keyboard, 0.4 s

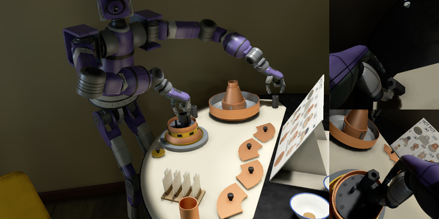R 6 563 1212, 0 100 0, 100 0 7, 13, tips 15 27 124, 15 66 125, 7 45 63, -10 43 55. L 505 616 1469, 0 100 0, -99 0 15, 26, tips 15 -18 124, 15 -76 126, 6 -43 74, -10 -40 66. Base. Camera 712, -5 40 91, 99 14 0

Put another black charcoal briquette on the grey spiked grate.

R> f4 thumb -2 -21 6 index -3 21 6 L> f25 x10 thumb 0 -8 0 index 0 8 0
